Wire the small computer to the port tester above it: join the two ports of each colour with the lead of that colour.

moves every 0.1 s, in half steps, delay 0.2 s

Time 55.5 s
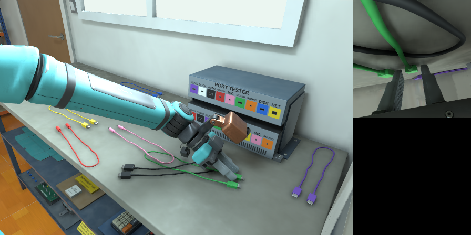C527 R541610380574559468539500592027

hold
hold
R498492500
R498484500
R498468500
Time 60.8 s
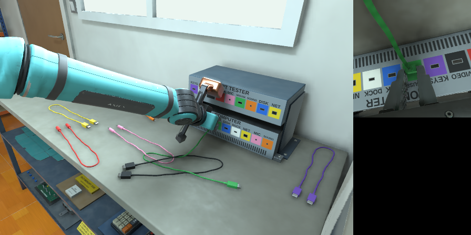C527 R532599432553558562424500565016

R505498507
R507498509
R510498513
R510498513
hold
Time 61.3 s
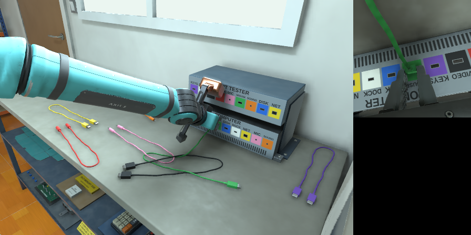C527 R533599432553559561424500565016

R510498513
hold
hold
R503498506
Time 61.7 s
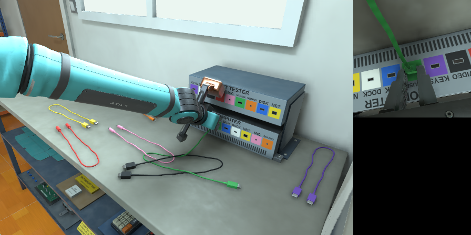C527 R533599432552559561424500565016

R500498500
R498496498
R496496498
R496496498
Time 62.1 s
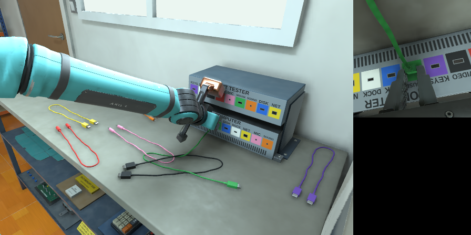C527 R533599432553558562424500565016

hold
R496496498
hold
hold
R496496498500500500510
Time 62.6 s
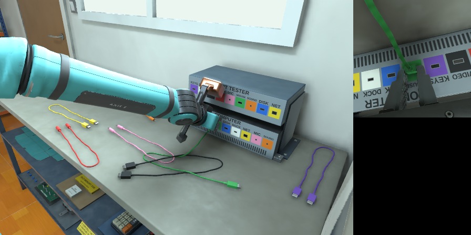C527 R533599432553558562424500565016

R496496498500500500509
hold
hold
R491486491500498500500
R478462479500494500500
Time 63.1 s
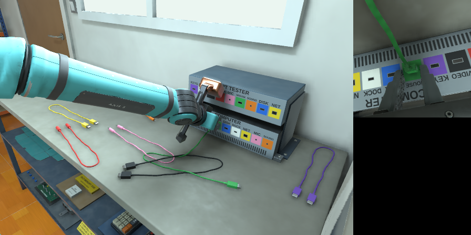C527 R532598432553558562424500565025

R455444458498482502500
R429436437494462503500
R413448425489442507515
R404468426487428506500
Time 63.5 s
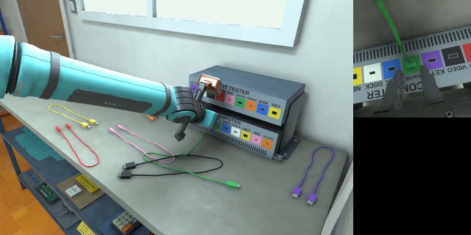C527 R528593428549559564421500561025

R406488430485418506500
R406500432485416506500
R406506430483414504500
R406508430484414502500
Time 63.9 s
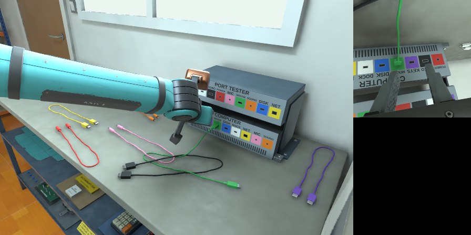C527 R513588416520565573403501525040

R406508430484414500500
R406508432484414500500
R406508430482414498500
R406508430482414496500
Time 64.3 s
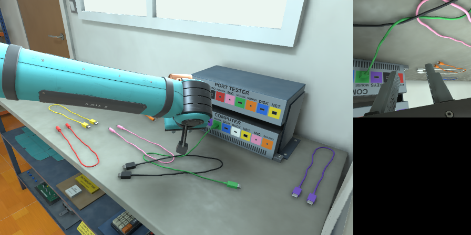C527 R496590403482573566404502472040

R406508430485414492500
R406508432485414492500
R408510432487414490500
R409514434487416488500
